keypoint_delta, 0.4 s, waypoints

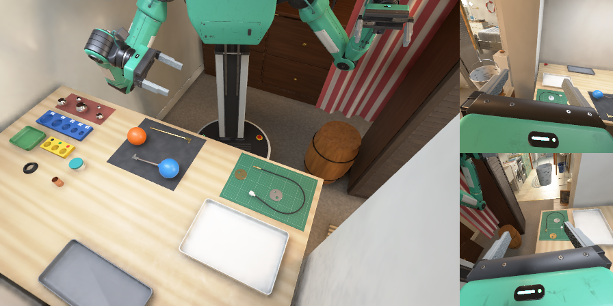R -174 472 612, 91 37 -20, -22 3 -97, 110. L 420 372 653, -31 18 -93, -94 11 33, 110. Base. Camera 842, 0 81 58, 100 0 0

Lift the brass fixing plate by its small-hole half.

R506515479486503485530477559 L473542468505527531403505517
